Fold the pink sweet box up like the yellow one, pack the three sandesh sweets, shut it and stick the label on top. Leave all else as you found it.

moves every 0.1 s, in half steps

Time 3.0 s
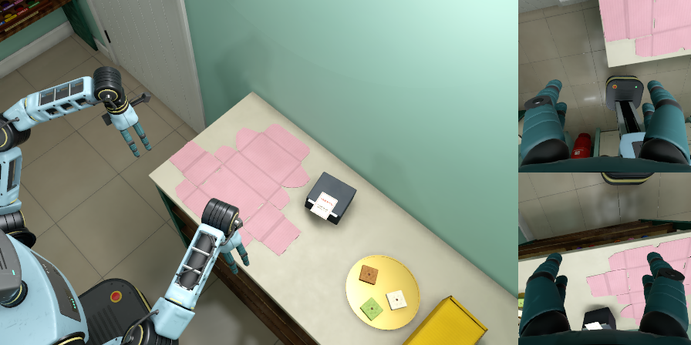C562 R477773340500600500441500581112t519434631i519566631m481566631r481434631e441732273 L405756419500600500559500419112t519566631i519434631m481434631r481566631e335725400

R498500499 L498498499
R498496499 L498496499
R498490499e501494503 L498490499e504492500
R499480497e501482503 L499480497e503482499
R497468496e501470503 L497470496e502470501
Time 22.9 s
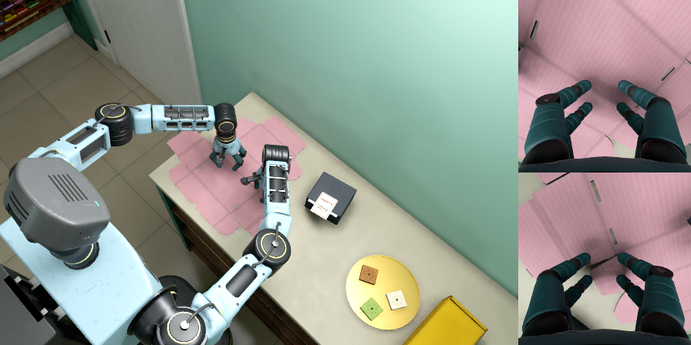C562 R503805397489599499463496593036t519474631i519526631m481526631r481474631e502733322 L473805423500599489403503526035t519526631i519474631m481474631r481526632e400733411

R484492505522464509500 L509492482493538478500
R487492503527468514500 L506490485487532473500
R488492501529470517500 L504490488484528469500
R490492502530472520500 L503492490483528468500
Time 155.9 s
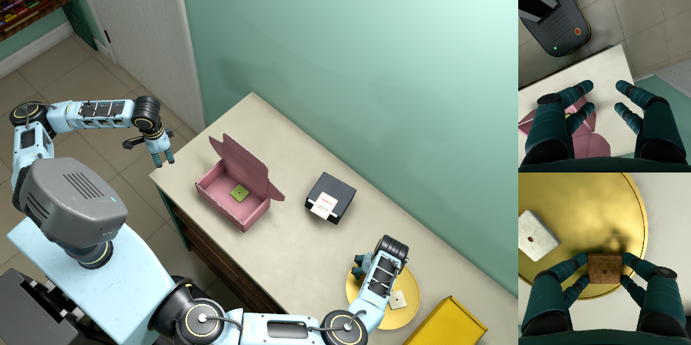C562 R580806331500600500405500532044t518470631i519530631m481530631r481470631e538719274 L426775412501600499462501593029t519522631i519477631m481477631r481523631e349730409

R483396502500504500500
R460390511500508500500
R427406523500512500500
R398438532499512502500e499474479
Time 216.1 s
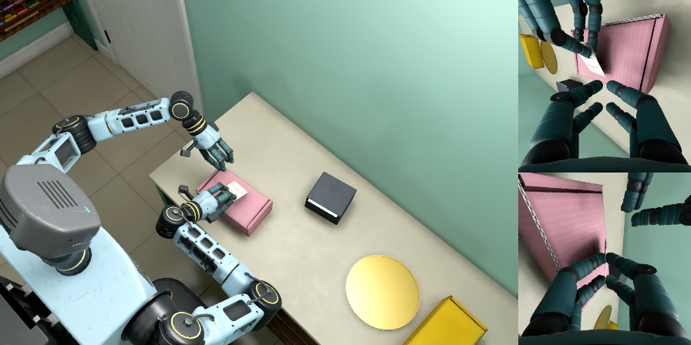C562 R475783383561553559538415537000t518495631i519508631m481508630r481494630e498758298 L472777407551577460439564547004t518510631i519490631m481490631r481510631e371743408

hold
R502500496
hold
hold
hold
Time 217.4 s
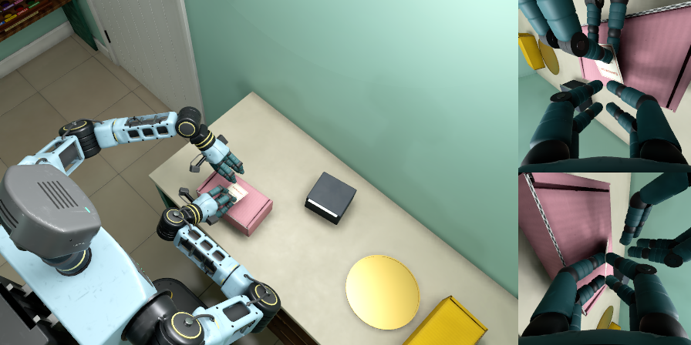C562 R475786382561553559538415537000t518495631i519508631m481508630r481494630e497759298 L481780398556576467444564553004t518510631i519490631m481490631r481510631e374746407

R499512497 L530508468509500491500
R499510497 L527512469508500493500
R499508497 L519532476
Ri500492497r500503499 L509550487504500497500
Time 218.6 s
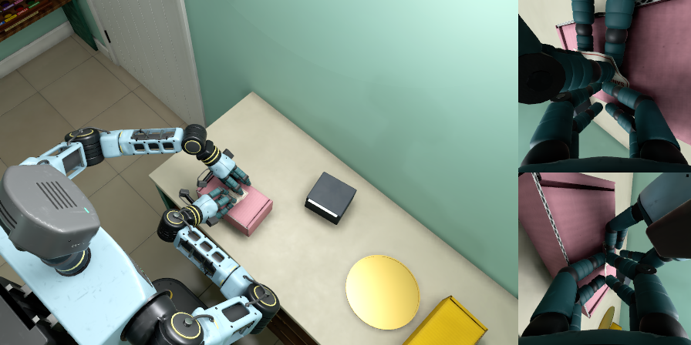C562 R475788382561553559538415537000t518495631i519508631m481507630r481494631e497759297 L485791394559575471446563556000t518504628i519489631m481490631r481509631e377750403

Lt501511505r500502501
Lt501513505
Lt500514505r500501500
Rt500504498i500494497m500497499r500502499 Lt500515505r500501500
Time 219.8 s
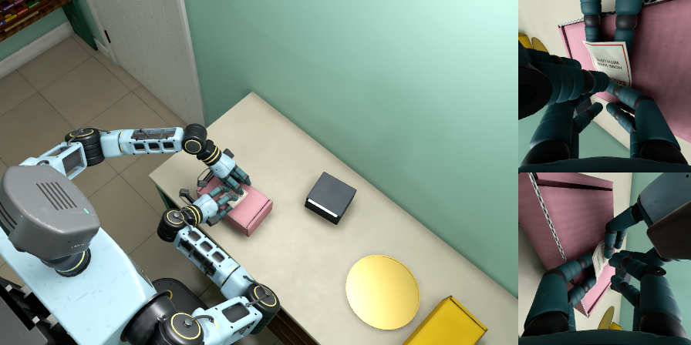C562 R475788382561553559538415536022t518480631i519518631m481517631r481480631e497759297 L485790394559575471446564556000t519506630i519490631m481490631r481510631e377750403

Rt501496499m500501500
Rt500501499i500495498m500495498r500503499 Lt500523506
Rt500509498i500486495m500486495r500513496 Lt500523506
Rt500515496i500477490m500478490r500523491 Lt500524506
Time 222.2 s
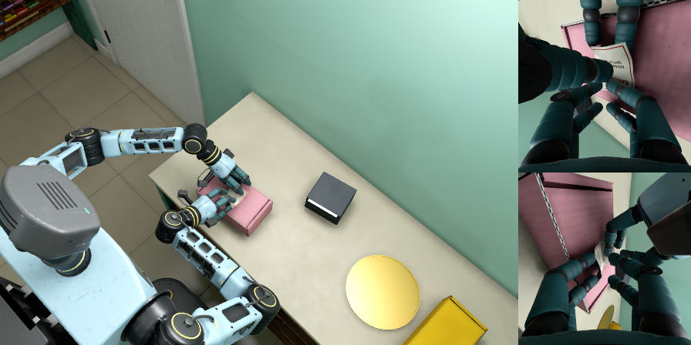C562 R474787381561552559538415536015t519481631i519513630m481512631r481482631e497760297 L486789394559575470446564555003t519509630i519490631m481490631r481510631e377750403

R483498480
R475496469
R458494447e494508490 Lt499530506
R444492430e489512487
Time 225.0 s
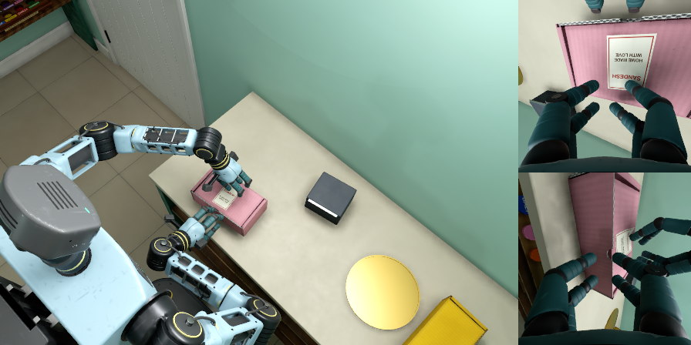C562 R464795368554552566533415541020t519482631i519518631m481518631r481482631e497762289 L483787391532594489426533558035t518536634i519485631m481485631r481515631e388744405

R498534495499492502500 L493504487519492537500t501495500
R498532499 L493502487519492537500t501487499
R499534502 L495502488519492537500t501483498
R503532504 L495502488517492536500t500486497
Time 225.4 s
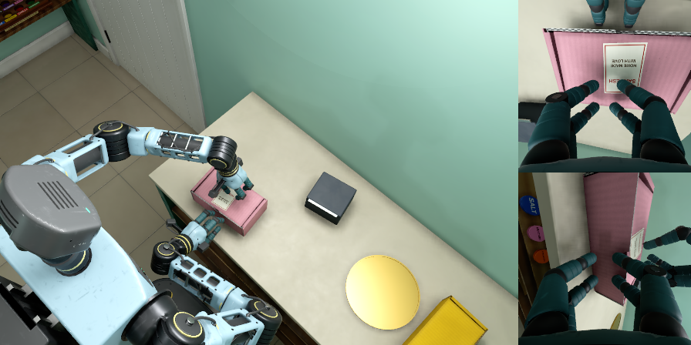C562 R464801368551553567532415542020t519482631i519518631m481518631r481482631e498762288 L482788390511599500418509557021t519521633i519485631m481485631r481515631e399740403

R504522505 L496510491512494524500t500491498
R507510508 L497518494
R508502511 L499524497
R507500513 L496526498
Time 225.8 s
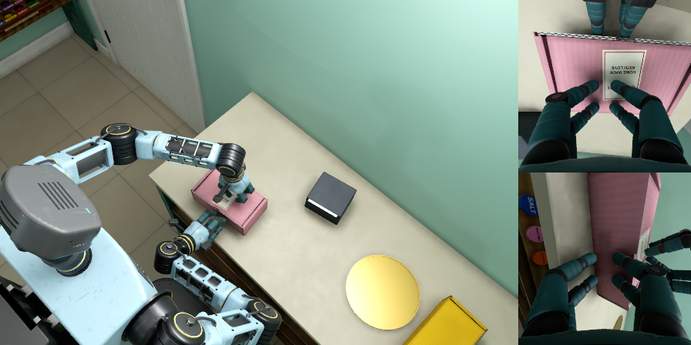C562 R466803370551553568533415542020t519482631i519517631m481518631r481482631e498762288 L482791389503600504417500556014t519515631i519485631m481485631r481515631e405739400

L493518492
Rm500500501 L488514485
Rm500501501 L486512479t500501500
Ri500503501 L482512477t500502501i500499500
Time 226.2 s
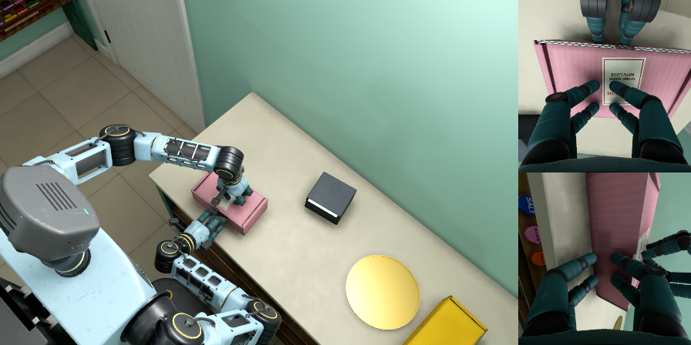C562 R466803370551553568532415542018t519482631i519516630m481516630r481482631e498762288 L480791387503600505417500556012t518514630i519486631m481485631r481515631e404740400

Ri500504501m500502501 L482512475r500501500
Rm500503501 L482512475t501503501
Ri500505502m500503502 L487510482i500498501
Rm500504502 Li500498501
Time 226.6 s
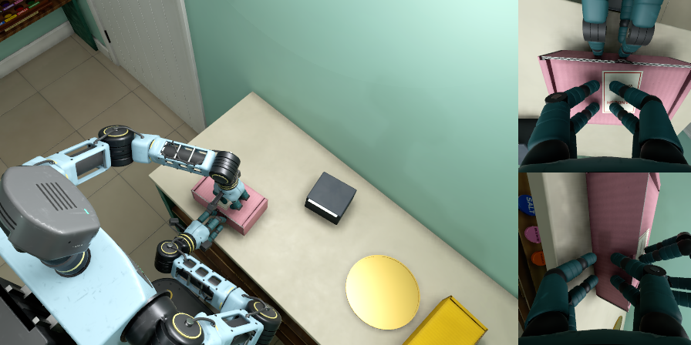C562 R466803370551553568532415542018t519482631i519516630m481516630r481482631e498762288 L478791384503600505417500556012t518514630i519486630m481485631r481515631e402741400

Ri500506502 Lt501504502i500497501r500501501
Rm500505502
Ri500506502 Lt501505502m500499500
Ri500507502m500505502 L495508497
L491498500i500497501r500502501
Ri500507502m500506501 L483488502t501506502
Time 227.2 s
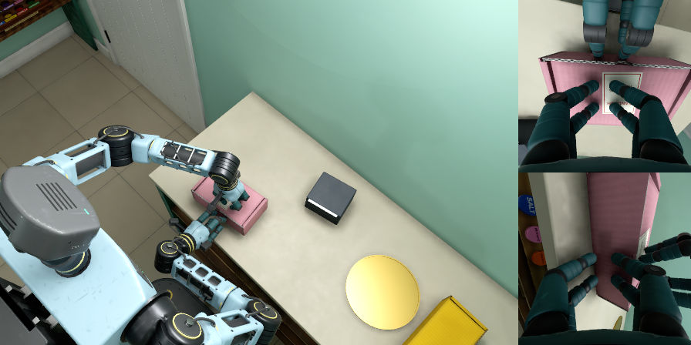C562 R466803370551553568532415542019t519482631i519517631m481517631r481482631e498762288 L477791383503600505417500556014t519515631i519484631m481484631r481515631e402742400

Ri500507502m500505501 L471486508500500500500i500498501
Rm500501500 L463490510t500501500i500501500r500500499
Rm500498499 L469502507t499497499r500499499
Ri500501500m500497499 L480512503
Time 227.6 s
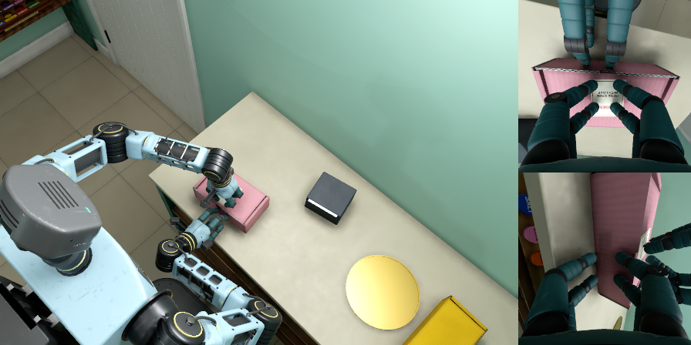C562 R466803371551553567532415542025t519482631i519523632m481521632r481482631e498762288 L472790385503600505417500556019t519518632i519483632m481484631r481516631e397742403

Ri500497499 L493518501
Ri500496498 L498518499
Ri500496499 L498514499t500499500
R500500500
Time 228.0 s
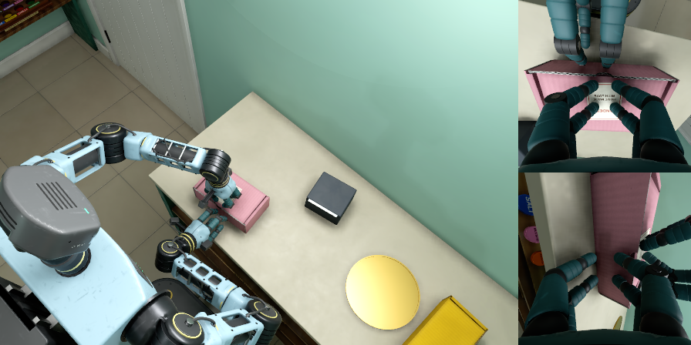C562 R466803371551553568532415542022t519482631i519520631m481519631r481482631e498762288 L472791385503600504417500556016t518517631i519484631m481484631r481516631e397742403

Li500501500
hold
Lt500498500
R500494496t500495500i500505500m500504500r500495500 L498508499t500506500i500494500m500493500r500507500
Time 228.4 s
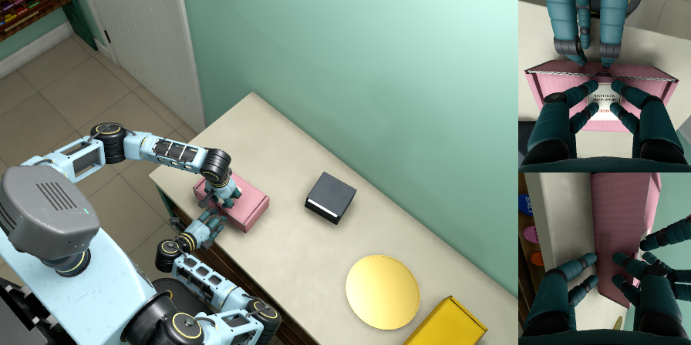C562 R466803371551553567532415542021t519481631i519519631m481519631r481482631e498762288 L472791385503600504417500556017t518516631i519484631m481484631r481516631e397742403

R505470478 L498482499t500508500i500492500m500491500r500508500
R510442458i500504500m500504500e532482478 L495454502t500509500i500491500m500490500e500478513
R531418449501500498500e549468467 L481432510m500494500r500505500
R553410451e560456459 L463430519t500501500i500499500m500499500r500502500
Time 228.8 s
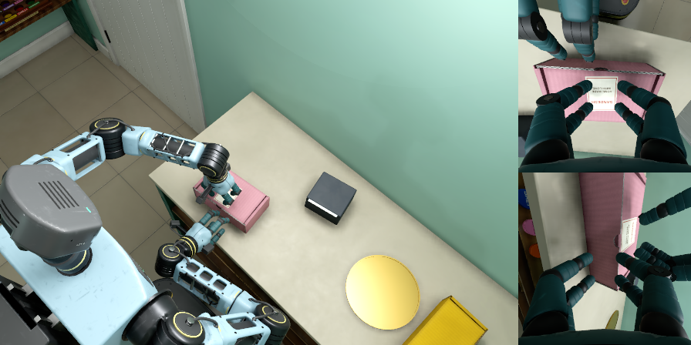C562 R469793364551553568532415542030t519477631i519523631m481523631r481477631e502760285 L470784386503600505417500556033t518525631i519475631m481475631r481523631e396740404

R577418461e567446445 L446444531t500499500m500502500
R594434470e567436436 L432458539t500498500
R609452477 L428468544r500499500
R617466482 L425472545
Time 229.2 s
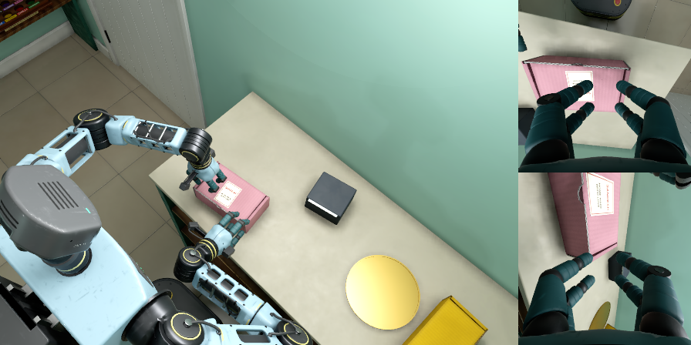C562 R483783360551553568532415542031t519477631i519523631m481523631r481477631e514749274 L461777392504600505417500556031t518523631i519476631m481477631r481524631e386737410

R621474484 L426472543
R621476484 L423474544
R621476484 L423474544
R616478486 L429474542
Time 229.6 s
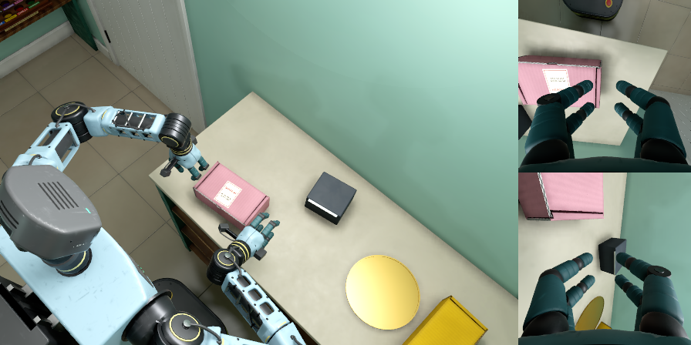C562 R507779357551553568532415542031t519477631i519523631m481523631r481477631e520736259 L446772401504600505417500556030t518523631i519477631m481477631r481523631e373734413

R580484490 L449482528
L472490515
R511498497 L491498504
hold
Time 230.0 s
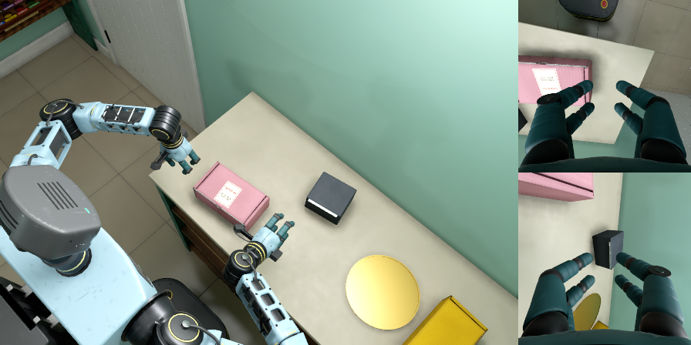C562 R515777356551553568532415542031t519477631i519523631m481523631r481477631e521730253 L442770404503600505417500556030t518523631i519477631m481477631r481523631e366732414

hold
hold
hold
hold
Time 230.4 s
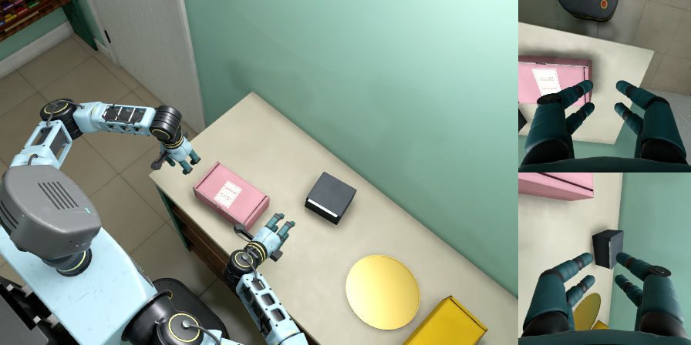C562 R515777356551553568532415542031t519477631i519523631m481523631r481477631e521730253 L442770403503600505417500556030t518523631i519477631m481477631r481523631e366732414

hold
hold
hold
hold
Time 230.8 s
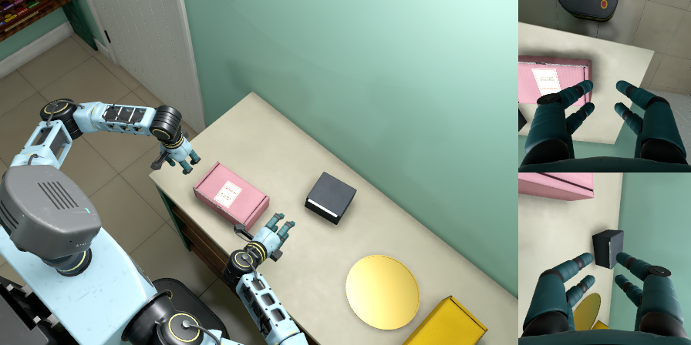C562 R515777356551553568532415542031t519477631i519523631m481523631r481477631e521730253 L442770404503600505417500556030t518523631i519477631m481477631r481523631e366732414

done
